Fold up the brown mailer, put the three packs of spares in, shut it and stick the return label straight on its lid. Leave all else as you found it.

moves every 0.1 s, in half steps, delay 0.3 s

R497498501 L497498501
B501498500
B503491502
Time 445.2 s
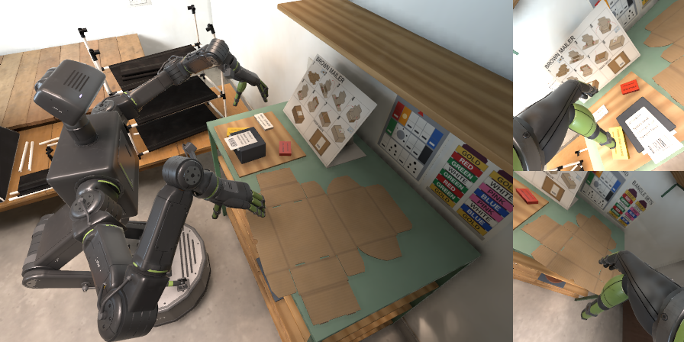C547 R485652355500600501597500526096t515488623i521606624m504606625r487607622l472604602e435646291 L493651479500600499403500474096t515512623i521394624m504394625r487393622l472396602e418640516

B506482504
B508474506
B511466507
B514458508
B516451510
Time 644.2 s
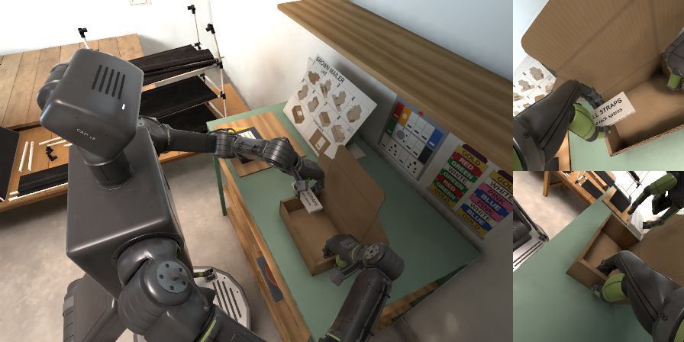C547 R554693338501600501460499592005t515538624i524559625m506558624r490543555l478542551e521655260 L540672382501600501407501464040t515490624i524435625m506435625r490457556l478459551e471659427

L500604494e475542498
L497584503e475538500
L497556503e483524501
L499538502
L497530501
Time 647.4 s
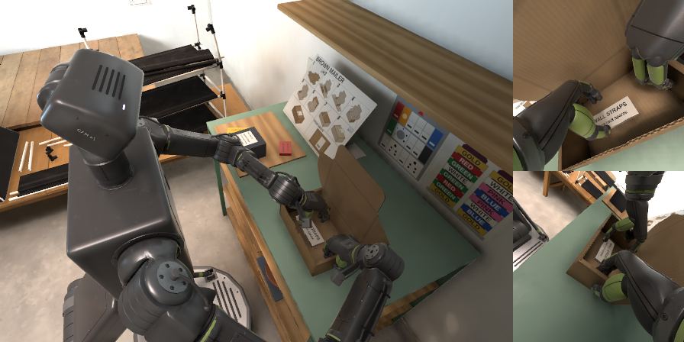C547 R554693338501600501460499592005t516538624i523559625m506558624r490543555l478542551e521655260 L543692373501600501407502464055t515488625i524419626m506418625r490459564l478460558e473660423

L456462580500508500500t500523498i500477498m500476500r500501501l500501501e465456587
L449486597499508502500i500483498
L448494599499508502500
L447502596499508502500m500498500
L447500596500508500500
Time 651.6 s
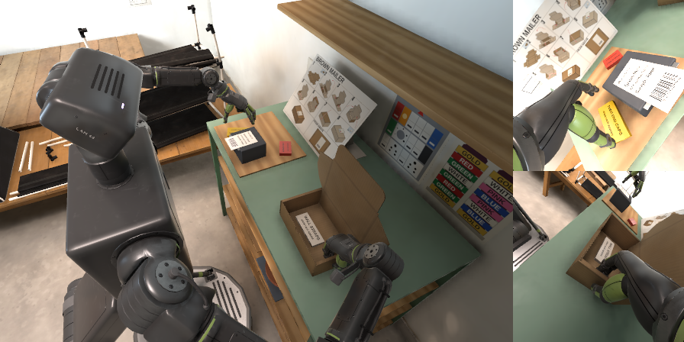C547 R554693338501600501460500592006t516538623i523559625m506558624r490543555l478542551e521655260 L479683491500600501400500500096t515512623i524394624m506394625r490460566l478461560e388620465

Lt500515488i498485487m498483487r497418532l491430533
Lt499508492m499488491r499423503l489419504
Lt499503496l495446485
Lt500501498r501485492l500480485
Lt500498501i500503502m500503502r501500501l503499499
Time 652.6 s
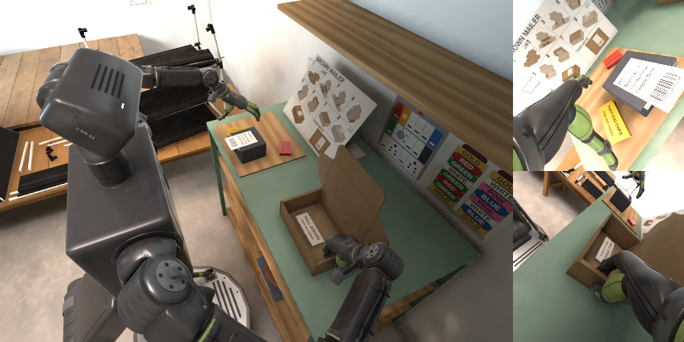C547 R554693338501600501460500592006t516538623i523559625m506558624r490543555l478542551e521655260 L479686492500600500400500499096t515531611i521377613m504377615r487377611l471383593e389621466

L498532499t500495502i500503502r500503502
L501518498t500502499i500503501m500502501
Lt500506496i500501500m500501500r500501501
Lt500500501
Lt500496502i500502501m500501500
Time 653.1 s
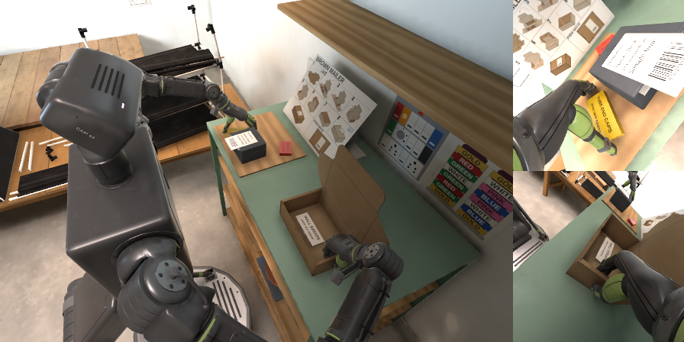C547 R554693338501600501460500592006t516538623i523559625m506558623r490543555l478542551e521655260 L479700493500600500400500498096t515520619i521387620m504386622r487385617l472389598e391626466

L499496497t500490504i500505502m500503501
Lt500488504i500507503m500504501
Lt500501500i500498499m500499500
Lt500503500i500499500m500500501r500503502l500503502
Lt500500501i500502501m500503502r500506503l500505504
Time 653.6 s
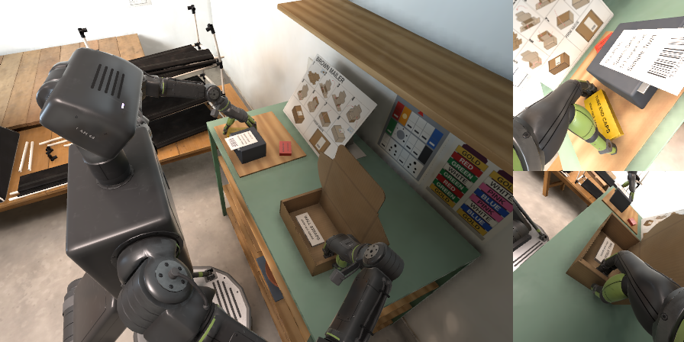C547 R554693338501600501460500592006t516538623i523559625m506558623r490543555l478542551e521655260 L479701493500600500400500498096t515518620i521390622m504388622r487386618l472389598e391626466

Lt500496502i500504502r500506503
Lt500494502i500504502m500505502r500506502l501504503
Lt500495502m500504501r500505501l501505503
Li500502501r500505500
Lt500502499i500498499m500505500r500505500l500503502
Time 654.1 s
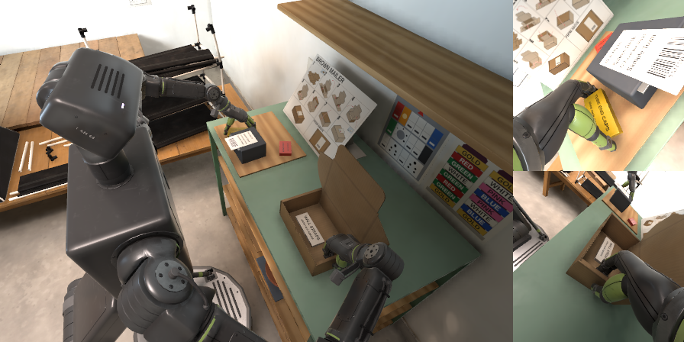C547 R554693338501600501460500592006t516538623i523559625m506558623r490543555l478542551e521655260 L479701493500600500400500498096t515515622i521394623m504392624r488391621l471393601e391626466

Lm500506500r500505500l500503502
Lm500506500r500500501l500503502
Lm500506501r500499500l500503502
Li500499500m500501501r500501500l500501500
Lt500494502i500502501m500502501r500500499
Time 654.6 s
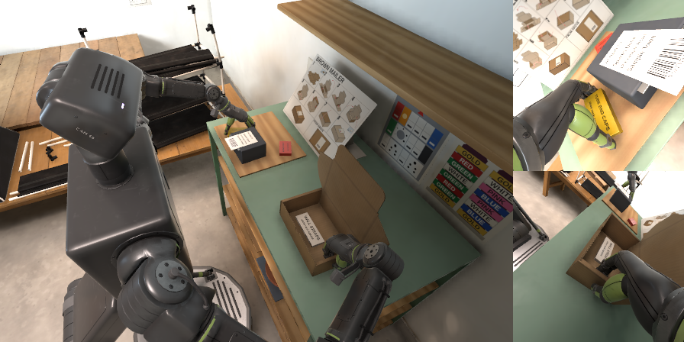C547 R554693338501600501460500592006t516538623i523559625m506558623r490543555l478542551e521655260 L479700493500600500400500498096t515514622i521393623m504398625r488398621l472399604e391626466

Lt500488503i500505501m500503500r500502500
Lt500485503i500507502m500505500r500502501l500499500
Lm500506500r500503501
Lt500483504i500510503m500515500r500504501l500506503
Li500511503m500516500r500503501
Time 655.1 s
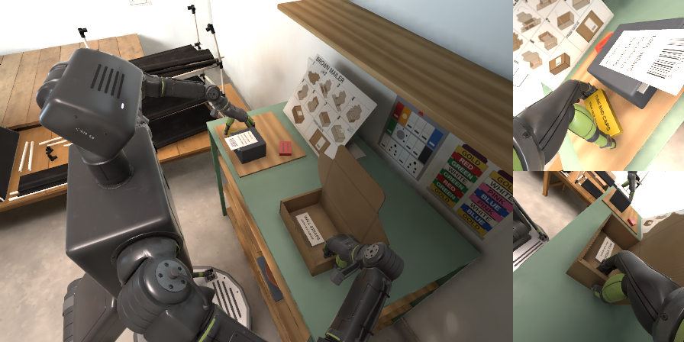C547 R554693338501600501460500592006t516538623i523559625m506558623r490543555l478542551e521655260 L479700493500600500400500498096t515511623i521396624m504399625r488399621l472401605e391626466

Lt499484504
Lt499481504i500507502m500513500
hold
L498484499m500512500r501500500
L498462499
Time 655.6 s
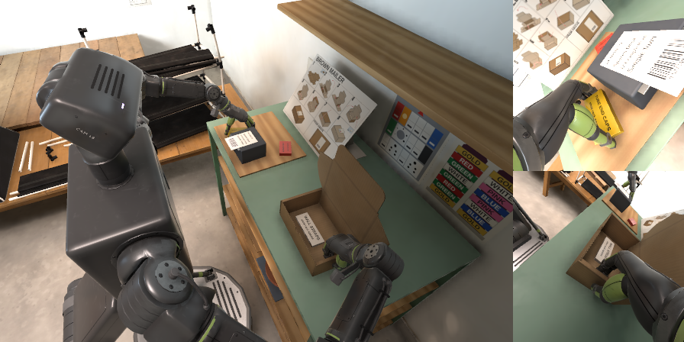C547 R554693338501600501460500592006t516538623i523559625m506558623r490543555l478542551e521655260 L479700493499600500400500498096t515512623i521399625m504401625r487400622l472407608e391626466

L502428501
L501402498
L501388498
L501386496
L512404477500506500500
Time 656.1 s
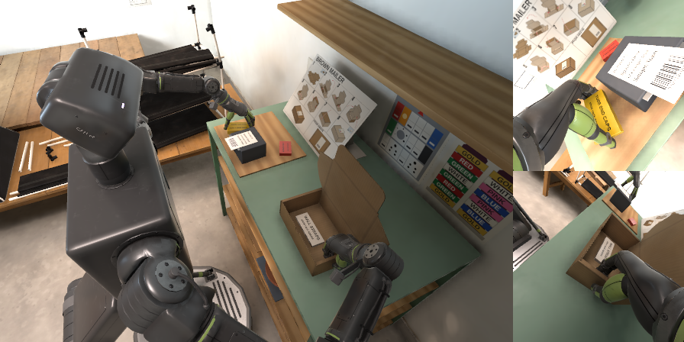C547 R554693338501600501460500592006t516538623i523559625m506558623r490543555l478542551e521655260 L479690493500600500400500498096t515512623i521398625m504401625r488400622l472407608e389623466

L526430446500516500500
L540464418500524500500
L548486406500526500500
L550500399500528500500t499481504m501512500r499500500e540528511
L550502399500528500500
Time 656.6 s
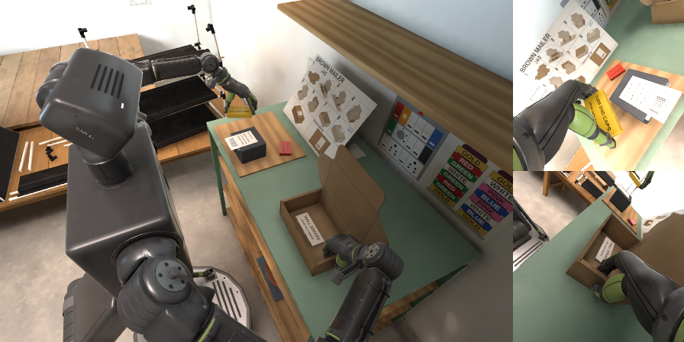C547 R554693338501600501460500592006t516538623i523559625m506558623r490543555l478542551e521655260 L483666486500600501400500506096t515512623i521398625m504401625r488399622l472407608e388619465

L550502399498528499500
L550504399498530499500
L550502399500530500500
L550502399501528498500
L550502399501528498500
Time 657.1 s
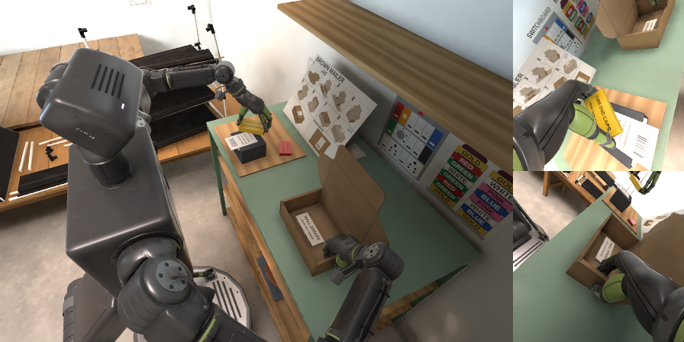C547 R554693338501600501460500592006t516538623i523559625m506558623r490543555l478542551e521655260 L497667460500600500405500531096t515512623i521398625m504401625r487399622l472407608e399627468

L550502401500528500500
L548502400500530500500e589524485
L548502400498530499500e589520479
L549502398498528499500e591518473
L550502399501528498500
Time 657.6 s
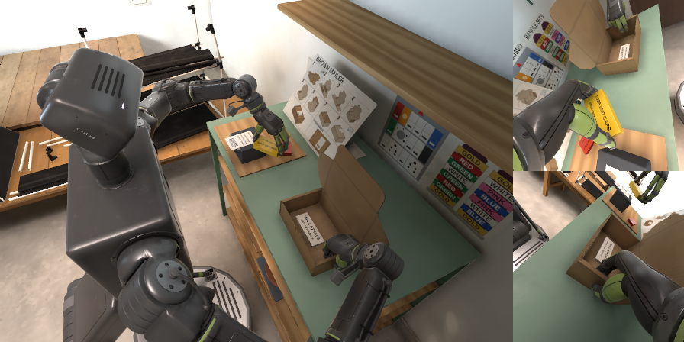C547 R554693338501600501460500592006t516538623i523559625m506558623r490543555l478542551e521655260 L512669431500600501419500558096t515512623i521398625m504401625r487399622l472407608e425638467

L550502401501528498500
L550502401500528500500
L548502400500528500500
L548502400501530498500
Rt500508498m500498500 L548502400499530497500
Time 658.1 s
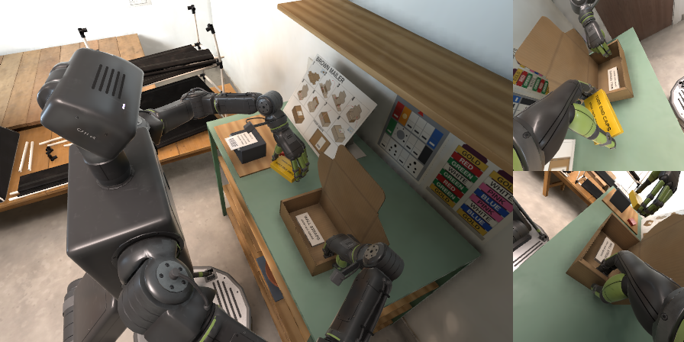C547 R554693338501600501460500592006t516538623i523559625m506558623r490543555l478542551e521655260 L526670404500600500437500577096t515512623i521398625m504401625r487399622l472407608e450642457

L547504402498528499500
L544524413500524500500
L533550431501520498500
L518578458499512497500
L505598485
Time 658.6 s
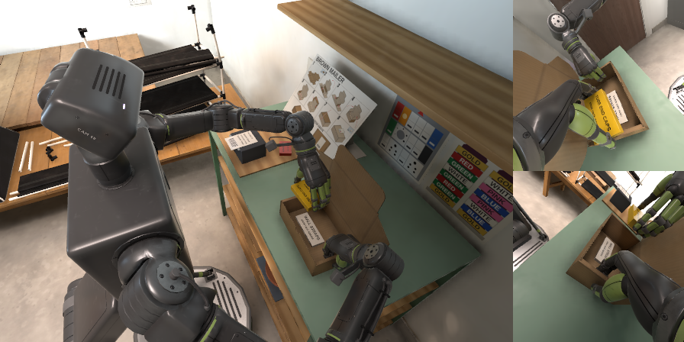C547 R554693338501600501460500592006t516538623i523559625m506558624r490543555l478542551e521655260 L539672380500600500457500590096t515512623i521398625m504401625r487399622l472407608e468643443

L500586500t499482504i499506502m501513501e489536490
L497558501
L497536501
L497532501
L499522502
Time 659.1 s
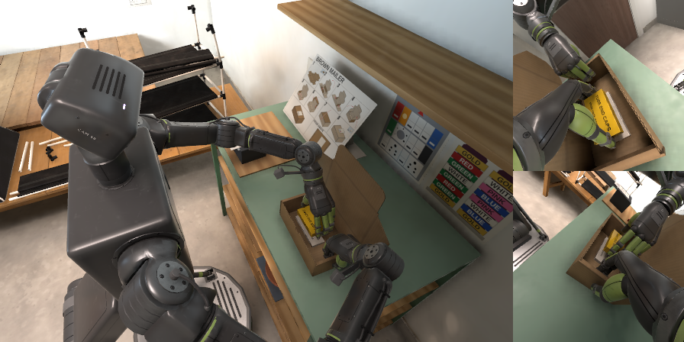C547 R554693338501600501460500592006t516538623i523559625m506558624r490543555l478542551e521655260 L543694373500600500464500593096t515512623i521397625m504401626r487399622l472407608e472652432

hold
L498498499
hold
hold
hold
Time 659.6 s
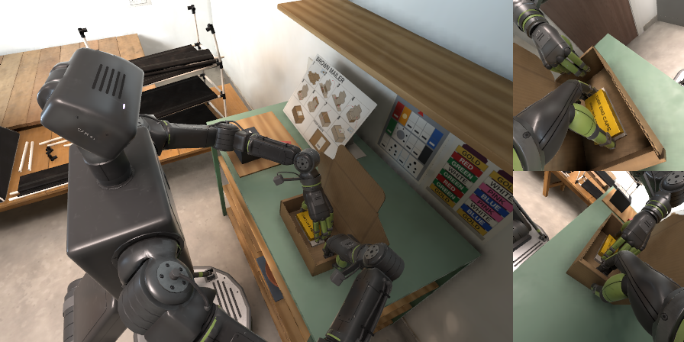C547 R554693338501600501460499592006t516538623i523559625m506558624r490543555l478542551e521655260 L543699373500600500464500593096t514513623i521398625m504401626r487399622l472407608e471654432

L497498501500500500500
L497500503t501482504m501512499
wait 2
Lt500484504m500511500
Lt500493502i500503501m500505500
Lt500501500i500499500m500499500
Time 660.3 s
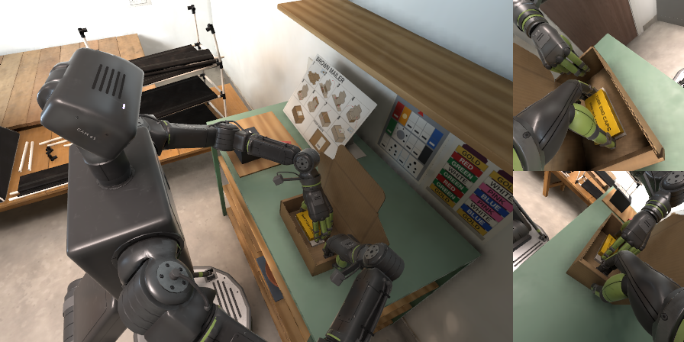C547 R554693338501600501460499592006t516538623i523559625m506558624r490543555l478542551e521655260 L542699373500600500464500593096t515512623i521398625m505401626r487399622l472407608e471654432

Lt500503498i500497499m500497500r500497500l500498499
Lt500504498i500496498m500495500r500495500l500496498
Lt500504497i500496498r500495499l500495498
Lt500501499
Lt500499500i500495497
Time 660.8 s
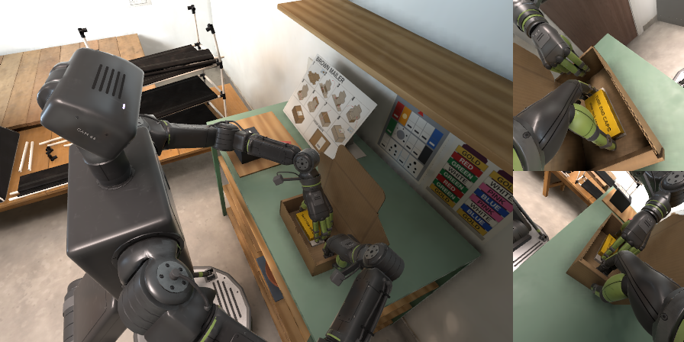C547 R554693338501600501460499592006t516538623i523559625m506558624r490543555l478542551e521655260 L542699373500600500464500593096t515516621i521395624m504398626r487396622l472405607e471654432

Li500494496r500499500
L497482501i500493496
L497456501i500497498m500495498r500496499l500496498
L500428500m500494497r500496498l500492495
L499412502t500499501m500502500r500502500l500497498
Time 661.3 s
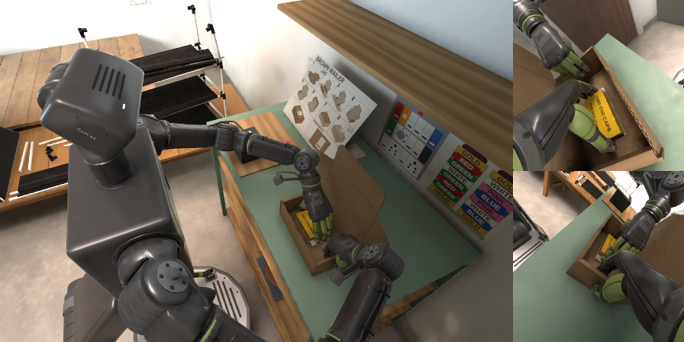C547 R554693338501600501460499592006t516538623i523559625m506558624r490543555l478542551e521655260 L542698373500600500464500593096t515516620i521391622m504396626r487393621l472402605e471654432

L494404513500496500500t500490504i500511504m500512501r500513501l501509504
L487406532500490500500m500511502r500511501l500510505e498454533
L478434560500482500500t500490503i500510503m500513500r500513501
Rt500508497m500497498 L470470585500474500500t500493501i500508501m500505500r500506500
L464494602499470502500t500495500m500504500r500506500
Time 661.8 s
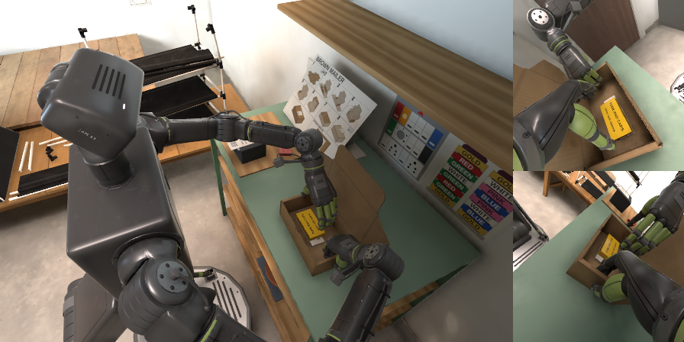C547 R554693338501600501460499592006t516538623i523559625m506558624r490543555l478542551e521655260 L542678375501600500462500593096t515512623i521395624m504400625r487399621l473405607e473647435

L465498606500468500500t500496500i500505500m500502500
L465500604500468500500t500496500i501504500
L464500602500468500500t500496500i501504500
L466498603500468500500t500496500
L468498603500468500500t500497500m500502500e425486542
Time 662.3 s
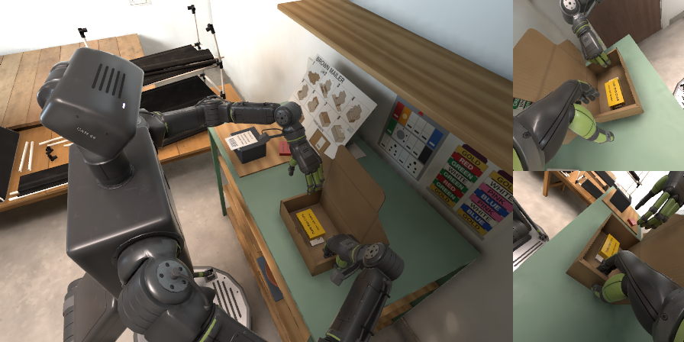C547 R554693338501600501460500592006t516538623i523559625m507558624r490543555l478542551e521655260 L533672399501600500440501580079t515501625i520407626m504408625r487409621l472408608e459644451

L475500606500466500500t500500499m500501500e432484534
L486500605500464500500t500499500e443486525
L497498604500464500500
L506498603500462500500
L511498601500462500500
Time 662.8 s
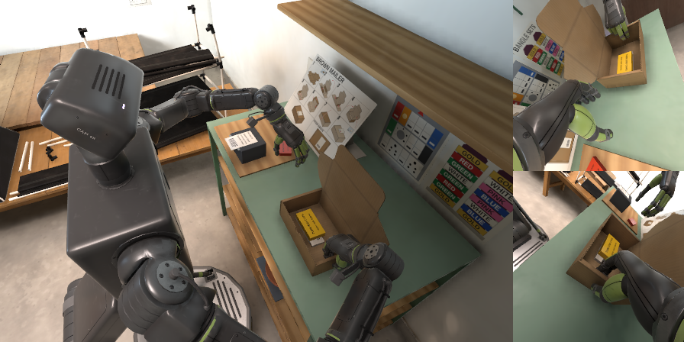C547 R554693338501600501460500592006t516538623i523559625m507558623r490543555l478542551e521655260 L525672427501600500418501558072t515497624i521410626m504410625r487409621l472408608e438641462

L512500599500462500500
L512500599500462500500t500501500
L510504598500464500500
L508532578503472499500
L504566550503480499500
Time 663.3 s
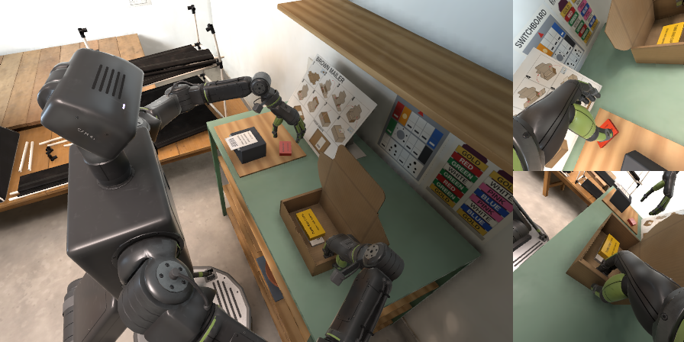C547 R554693338501600501460500592006t516538623i523559625m507558623r490543555l478542551e521655260 L527672457501600499403501522071t515496625i521410626m504410625r487409621l472408608e430639465

L501562522
L500528506
hold
L499498497500500500500
hold
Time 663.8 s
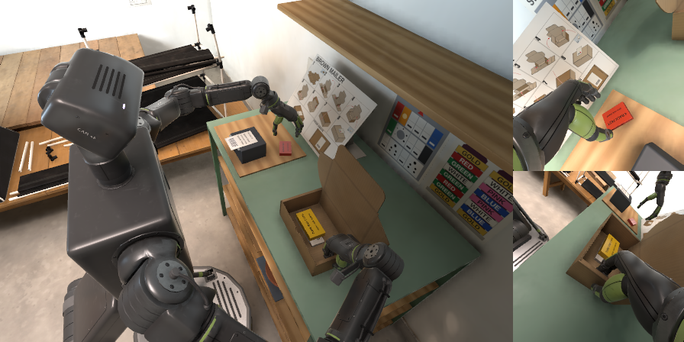C547 R554693338501600501460500592006t516538623i523559625m507558623r490543555l478542551e521655260 L528683470502600500400502507072t515497625i521410626m504410625r487409621l472408608e429642465

L499498497t500501500i500499500m500499500
Lt500505500i500495500m500496500r500511499l500503501
Lt500510500i501492501m501491501r501533488l503525502
Lt500512499i502487499m502487500r502547465l507549485
Lt500510498i502492499m502488500r503538451l506548462
Li501494498r501518463l502526454
Lr501503483l500505467
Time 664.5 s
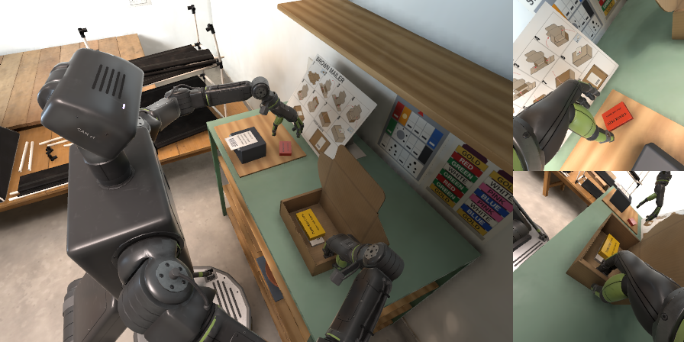C547 R554693338501600501460500592006t516538623i523559625m507558623r490543555l478542551e521655260 L528683470502600500400502507087t515505625i522402626m505404626r488433615l474424611e429642465

Lr500500496l500498486
Lr501500498
Lr500499495l501499498
hold
Lr500500498
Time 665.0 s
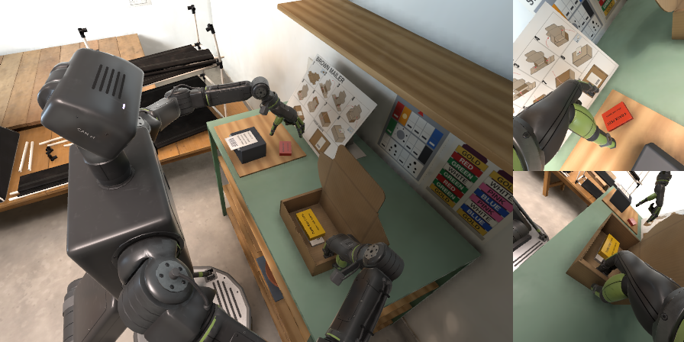C547 R554693338501600501460500592006t516538623i523559625m507558623r490543555l478542551e521655260 L528683470502600500400502507096t515512623i523394624m506394626r490460571l478461561e429642465

Rm499498500 Lr500500499
hold
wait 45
L501532498500498500500t500485502i500514502m500509500
L501566498500496500500i500516501m500512499e500518494
L500574500t500492501m500511500
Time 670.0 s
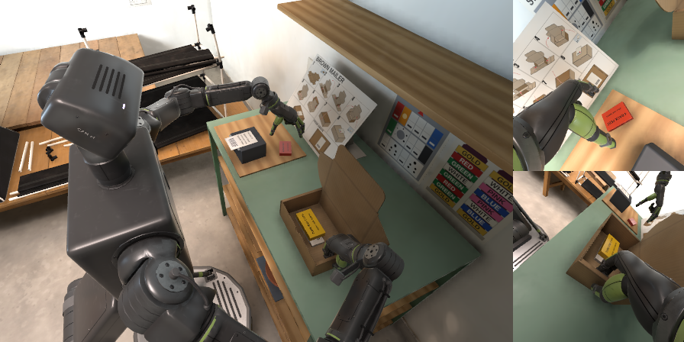C547 R554693338501600501460500592006t516538623i523559625m506558624r490543555l478542551e521655260 L528683470502600500400502507096t515512623i523394624m506394626r490460566l479461560e429642465

L499558502t500497500i500503500m500505500
L498542499t500501500i500501500m500501500
L499528497t500495500i500503500m500502500r500500499l500500499
L501512498t500498500i500501500m500503500r500501500l500501500
Lt500495500i500502500r500500499l500500499
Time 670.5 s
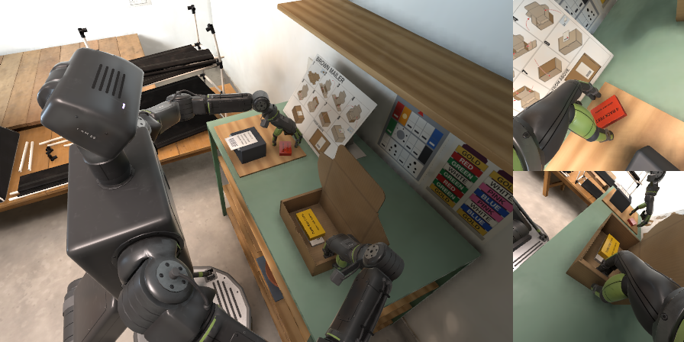C547 R554693338501600501460500592006t516538623i523559625m506558624r490543555l478542551e521655260 L528698470501600500400501505076t515499625i523409625m506406625r490460566l479461560e430646463

Lt500490500i500503500m500506499r500500497l500500498
Lt500487500i500507500m500506499l501500497
Lt500486500i500508500m500507500r500500497l501499497
L499500497t501487499i500509500m500508500r500500497
Lt501488498i500508499m500509499r500500497l500500498
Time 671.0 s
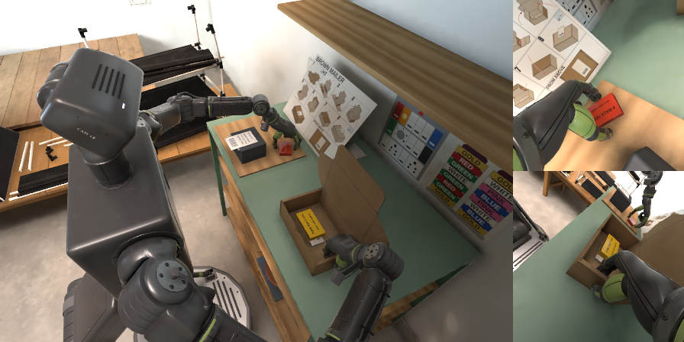C547 R554693338501600501460500592006t516538623i523559625m506558624r490543555l478542551e521655260 L528701470501600500400501505065t515493625i523414625m506412625r490460564l479461558e430648462

Lt501488498i500509499m500509499r500500497l500500498
Lt501489498i499510499m500508499r500500497l500500498
Lt501488498l500499498
Lt501487498i499509499r500499498l500499498
Lt501487498
Lr500499499l500499499
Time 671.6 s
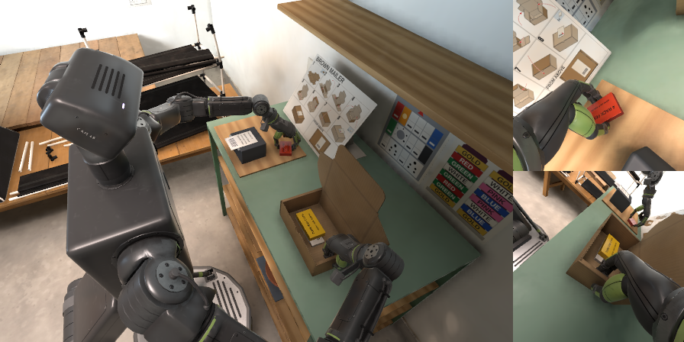C547 R554693338501600501460500592006t516538623i523559625m506558624r490543555l478542551e521655260 L528701470501600500400501505045t515483624i524423625m506422625r490460559l479460553e430648462

hold
Rt499507498i500497499m500497499 L498496499t501483497i499510499m500507499r499499499
L498476499t502474494i499514498m500511498
L500450500t502472493i499515497m499512497r500499499
L500416500t503471493i499517497m499513497r500498499
L499396496l500500499
L499392485500498500500
L496402467500494500500
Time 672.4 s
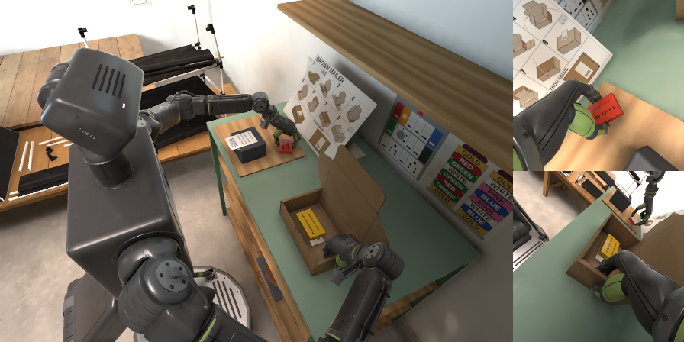C547 R554693338501600501460500592006t515538623i523559625m506558624r490543555l478542551e521655260 L528696470502600500400502505044t515482624i524423625m507423625r490458557l478458551e429646463

L491438432500490500500
L488474403500486500500e492492504
L487494388500486500500
L487496386500486500500
L486498384500484500500
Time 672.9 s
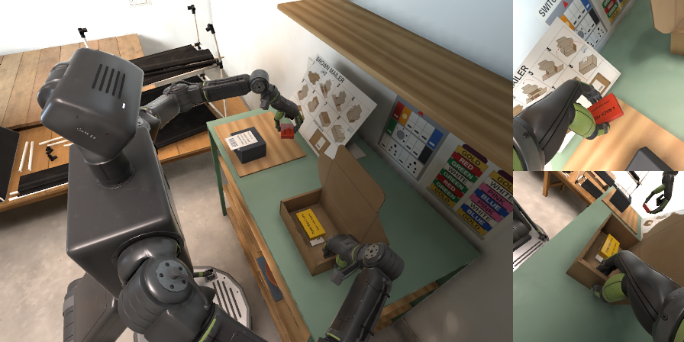C547 R554693338501600501460500592006t515538623i524559625m506558624r490543555l478542551e521655260 L528672462502600500400502501044t515482624i524424626m506423625r490457556l478458551e429639466

L489498387500484500500
L502498387498486499500
L514498387498486499500
L526498391499486502500
L534496391499488502500e599512442
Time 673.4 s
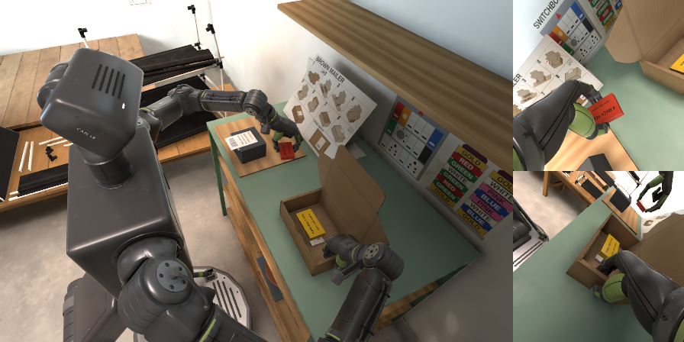C547 R554693338501600501460500592006t515538623i524559625m506558624r490543555l478542551e521655260 L525672429502600501401502486044t515482624i524424626m506424625r490457556l478458551e437643462

L538496392500488500500e595506437
L538498392500488500500
Rt500509497i499496499m500496499 L538498392500488500500
L535502394500488500500
L533512399501490498500
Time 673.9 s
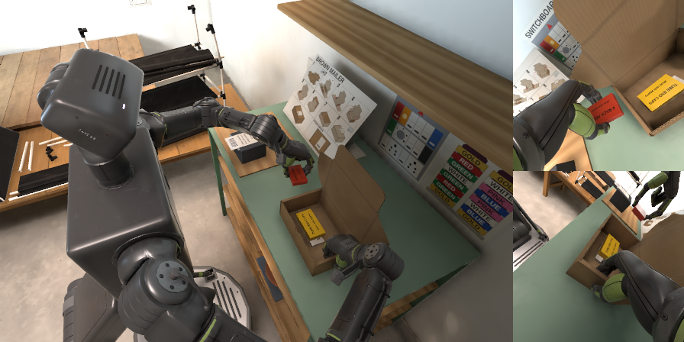C547 R554693338501600501460500592006t515538623i524559625m506558624r490543555l478542551e521655260 L532672403501600501403502475044t515482624i524424626m506424625r490457556l478458551e458646451

L531532413501492498500
L518568447500494500500e516526453
L504592480e490536484
L498580499
L499554504t504470492
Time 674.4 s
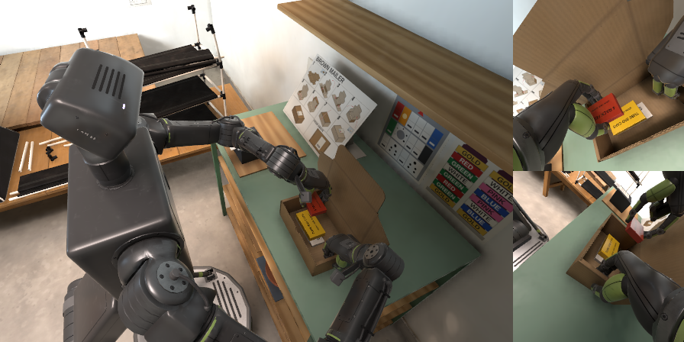C547 R554693338501600501460499592005t515538623i523559625m506558624r490543555l478542551e521655260 L543677374501600501406502465044t515482624i524424626m506424625r490457556l478458551e477650426

L499536502
L497532501
L497516501
L496510501t504472493
L497510501500500500500
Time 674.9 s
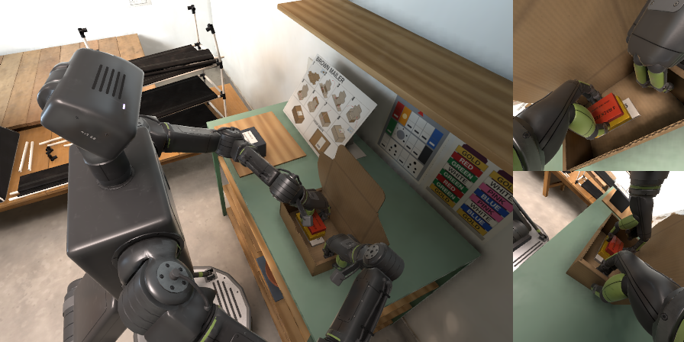C547 R554693338501600501460499592005t515538623i523559625m506558624r490543555l478542551e521655260 L544694374501600501407501464044t516482624i524424626m506424625r490457556l478458551e474656425

hold
Rt500506498i500497499m500497498
R498502499t500502500i500499500m500499500
R498498499t500499500i500501500m500501500
R498496499t500497500i500503500m500503500
Rt500495500i500505500m500505500
Rt500490500i500509500m500509500r500500503l501498503
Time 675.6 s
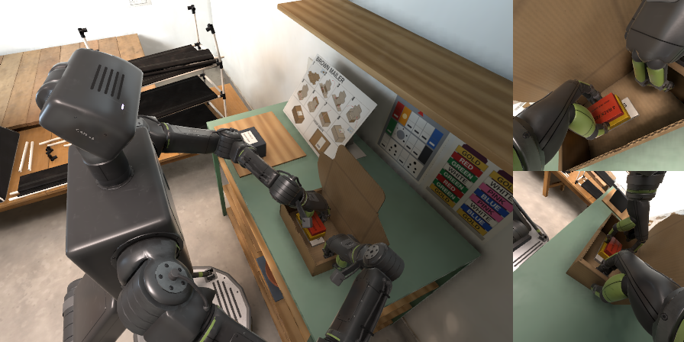C547 R554693338501600501460499592006t515538623i523559625m506558624r490543555l478542551e521655260 L544695373501600501407502464044t515482624i524424626m506424625r490457556l478458551e474657425

R497498501i500507500r500499504l500499503
Ri500504500r500498507l501498506
Rt500497501m500501501r500499504l500500504
Rr500499504l500499502
R497498501t500500501m500501500r500499506l501499503
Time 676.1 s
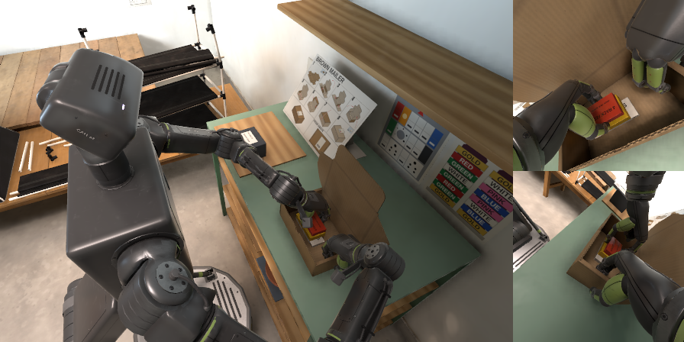C547 R554692338500600501460500592024t515529624i523568625m506567625r490543558l478541553e521655260 L544695373501600501407502464044t515482624i524424626m506424625r490457556l478458551e474657425

R497482501t500506499i500498500m500498499r500499504l501499502
R498462499499504502500t500494500i500505500m500506500
R500442494506512506500t500488500i500510500m500510500r500500501l500500501
R499434485513518513500
R503446480519518519500
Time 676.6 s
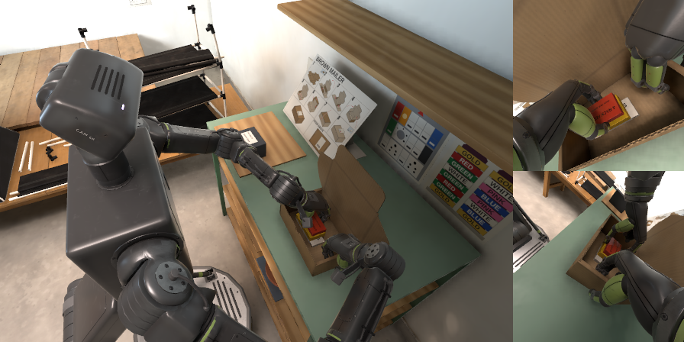C547 R554690338500600501460500592025t515528624i523568625m506568625r490540565l479539559e522654260 L544695373501600501407501464044t515482624i524424626m506424625r490457556l478458551e474657425

R507464479524516523500
R511476480528514524500
R511476480528514522500
R509476478528514524500
R510478476526514523500
